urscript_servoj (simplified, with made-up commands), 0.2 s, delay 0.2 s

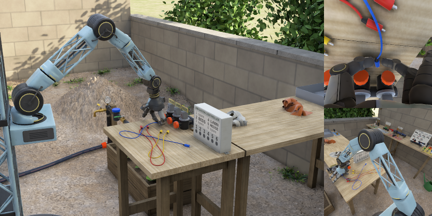R joints -7 46 11 97 -8 27 -83, 790 206 14, 18 11 -98, -24 97 7, 17, tips 0 -21 158, 30 125 157, 0 19 160, -30 125 157. Torso joints 459. Camera 84 -1986 883, 30 90 -32, 95 -32 0
servoj([-0.1186, 0.7970, 0.1847, 1.6872, -0.1415, 0.4694, -1.4505])
rq_move(227)
set_thumb([0.000, -0.021, 0.158])
set_index([0.030, 0.125, 0.157])
set_middle([0.000, 0.019, 0.160])
set_ring([-0.030, 0.125, 0.157])
set_torso([0.459])

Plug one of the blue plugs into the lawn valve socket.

servoj([-0.1200, 0.8134, 0.1817, 1.6862, -0.1450, 0.4531, -1.4476])
set_thumb([0.000, -0.022, 0.158])
set_ring([-0.030, 0.125, 0.156])
